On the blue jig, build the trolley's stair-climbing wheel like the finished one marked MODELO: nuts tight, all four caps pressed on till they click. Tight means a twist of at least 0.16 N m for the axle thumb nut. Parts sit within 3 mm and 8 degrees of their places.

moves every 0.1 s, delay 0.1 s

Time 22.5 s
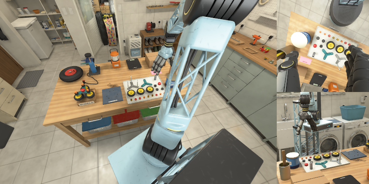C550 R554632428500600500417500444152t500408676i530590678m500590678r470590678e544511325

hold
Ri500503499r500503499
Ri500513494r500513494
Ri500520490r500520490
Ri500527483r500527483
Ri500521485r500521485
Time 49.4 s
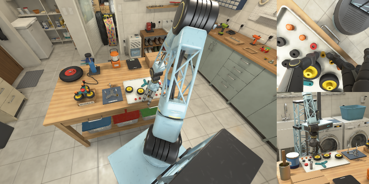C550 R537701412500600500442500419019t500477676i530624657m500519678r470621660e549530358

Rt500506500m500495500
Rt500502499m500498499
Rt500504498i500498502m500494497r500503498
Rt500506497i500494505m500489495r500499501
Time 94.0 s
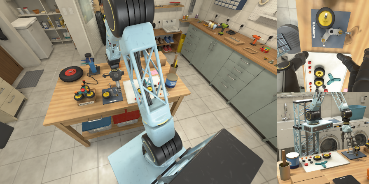C550 R463672414499600500479500598093t500441676i530625656m500557678r470625657e497520340

R551506511500512499500
R551506511500512500500
R552506512500512500500
R552507512500512499500
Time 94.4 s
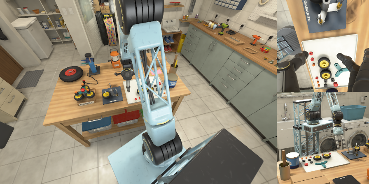C550 R486675419499600500498500600093t500441676i530625656m500557678r470625657e504520343

R550507511500512499500
R550507511500512500500
R549507511500512500500e519505513
R547509511500511499500
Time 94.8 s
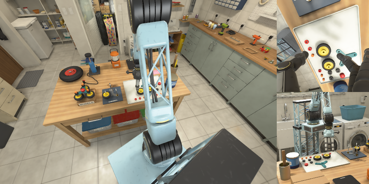C550 R508678424499600500516500599093t500441676i530625656m500557678r470625657e511522348

R544511510500510499500
R540513509500510500500
R536515508500509500500
R525518505500506499500
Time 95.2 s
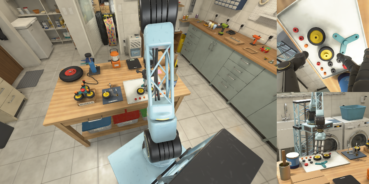C550 R526683428499600500532501595093t500441676i530625656m500557678r470625657e518526355

R513518503501503499500
R504511501
R501503500
hold
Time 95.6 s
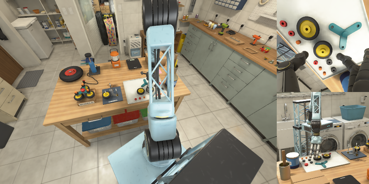C550 R531689429500600500536500593093t500441676i530625656m500557678r470625657e519528359

R499500499500500500500
R500500500
hold
hold
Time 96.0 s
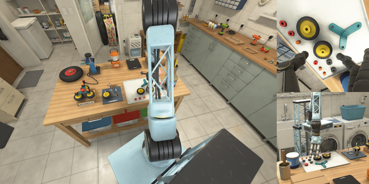C550 R532689429500600500536500593093t500441676i530625656m500557678r470625657e519528359

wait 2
R500508500
R500516500
R500520500
R500518500
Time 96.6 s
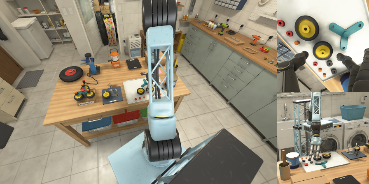C550 R532693429500600500536500593093t500441676i530625656m500557678r470625657e519531362

R500515499
R500511499
R501505500
hold
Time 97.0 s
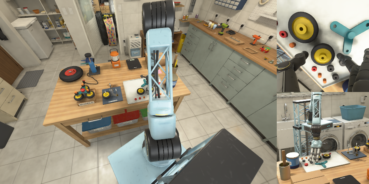C550 R532699429500600500536500593093t500441676i530625656m500557678r470625657e519534365

R500500500
hold
Rt500501500m500498500
Rt500505500m500495500
hold
Rm500495500
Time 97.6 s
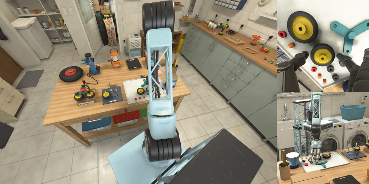C550 R532699429500600500536500593086t500444676i530625656m500553678r470625657e519534365

Rt500503500m500495500
Rt500504500m500495500
Rt500504500m500495500
Rt500505500m500495500
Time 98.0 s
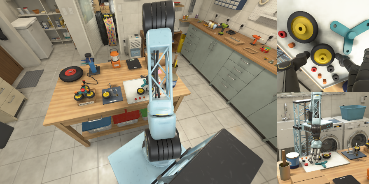C550 R532699429500600500536500593076t500448676i530625656m500548678r470625657e519534365

Rt500505500m500499500
Ri500498502m500492499r500498502
Rt500510499i500493506m500483498r500493506
Rt500514498i500493506m500475496
Rt500515498i500492506m500477496r500492506
R500497500t500517497i500492506m500476495r500492506
